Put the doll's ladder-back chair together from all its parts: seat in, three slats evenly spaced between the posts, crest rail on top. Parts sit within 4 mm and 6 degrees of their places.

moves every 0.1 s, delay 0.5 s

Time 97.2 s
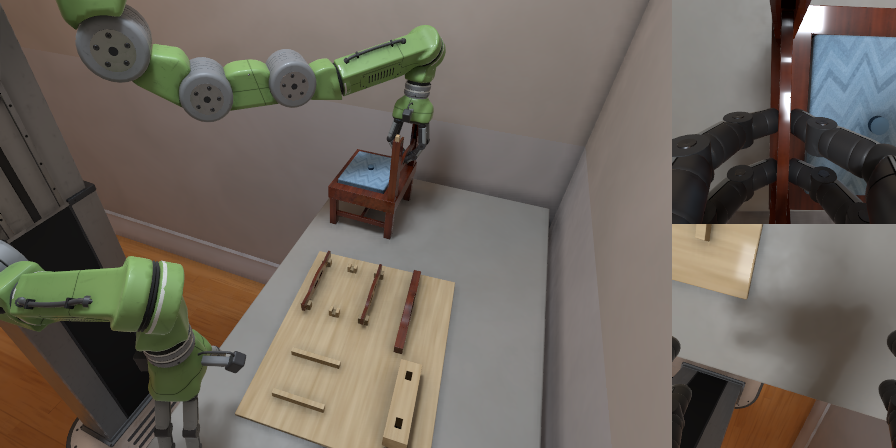C540 R449654328501600501497501400126t518426647i518574647m482574647r482426647e376610349 L544638481491598485408498539000t518508646i518492646m482491645r482507646e476582467

hold
hold
hold
hold
Lt500473482i500539472m500537473r500462472
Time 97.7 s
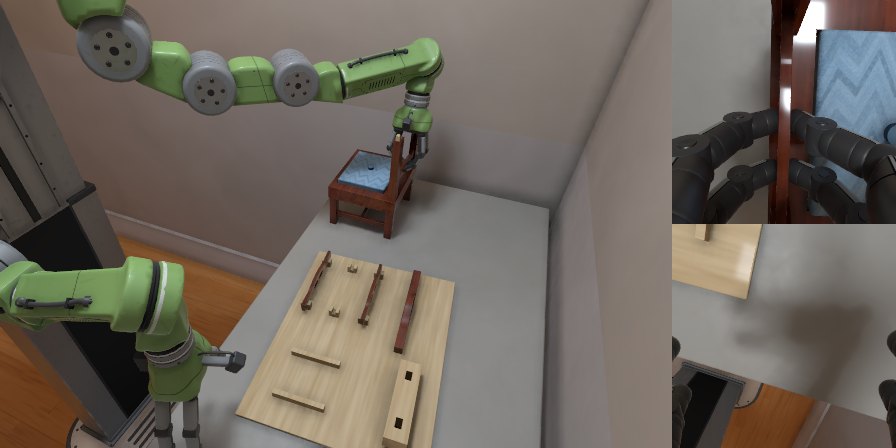C540 R449654328501600501497501400126t518426647i518574647m482574647r482426647e376610349 L544643481491598482408498539000t518508646i518492646m482491645r482507646e477583468

L498499500500500500500t500486493i500521489m500520490r500480489
Lt500501500i500501500m500501500r500499500
Li500499500m500499500r500501500
Lt500501500i500499500m500499500r500501500
L498500499t500501499i500499499m500499499r500501499
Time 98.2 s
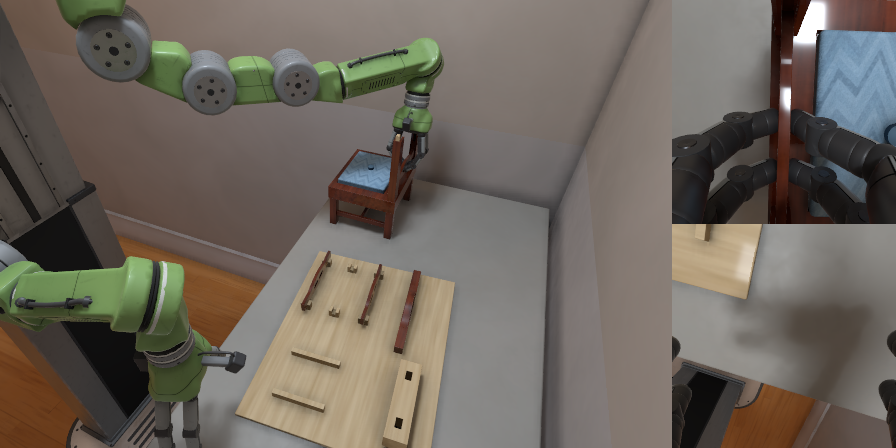C540 R449654328501600501497501400126t518426647i518574647m482574647r482426647e376610349 L545643481491598481408498539000t518508645i518492646m482491645r482507646e477582468

Lt500503500i500498500m500498500r500502500
Lt500508500i500493500m500493500r500508500
Lt500507501m500493501
Lm500496500
Lm500499500
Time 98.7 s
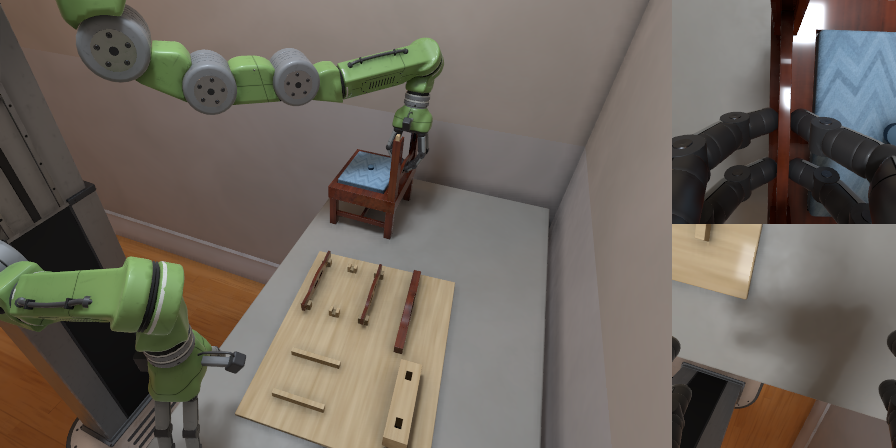C540 R449654328501600501497501400126t518426647i518574647m482574647r482426647e376610349 L544643481490598481408498539005t518510646i518489646m482488646r482510646e477582469

L498493499
L498485499
L493476502
L484469505
L471471511
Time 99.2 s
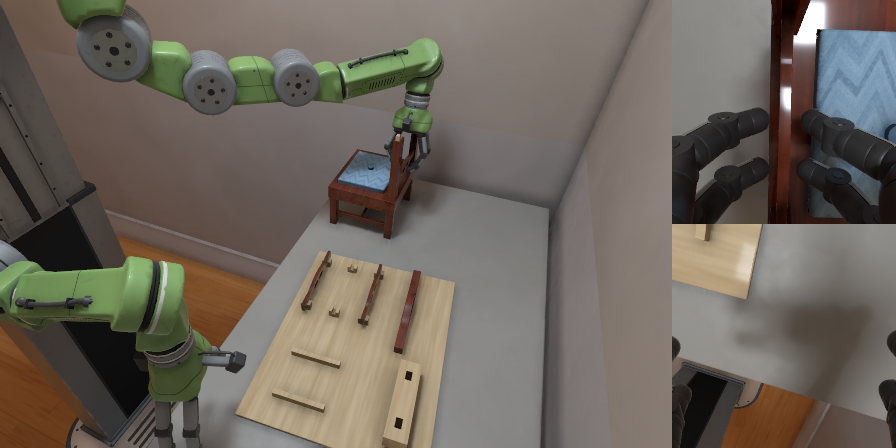C540 R449654328501600501497501400126t518426647i518574647m482574647r482426647e376610349 L544644481490598481408498539020t518518646i518482646m482482646r482518646e477582468

L458479516499500500500t500501500i500499500m500499500r500501500
L454491512497500496500
L459499501495500490500
L469505490493500486500
L478507483492500485500
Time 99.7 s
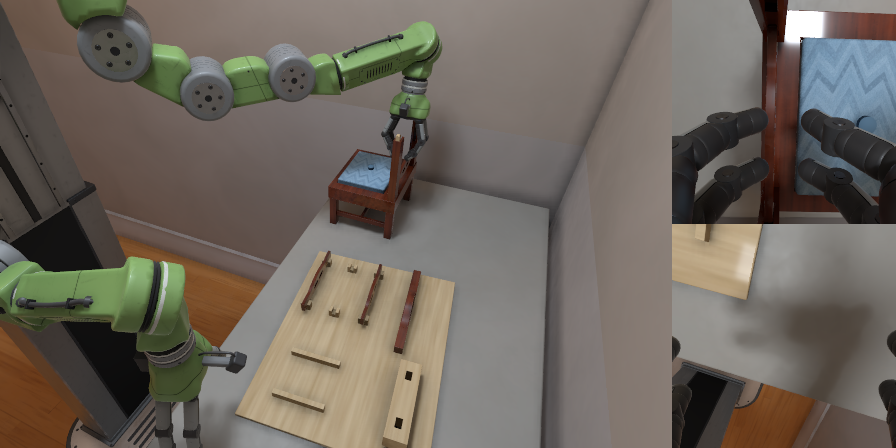C540 R449654328501600501497501400126t518426647i518574647m482574647r482426647e376610349 L539632483491598482408499539020t518518646i518482646m482482646r482518646e472580469

L485510480491500484500
L488511479491500484500
L488512476491499484500
L487513472491499483500
L488516464493499485500
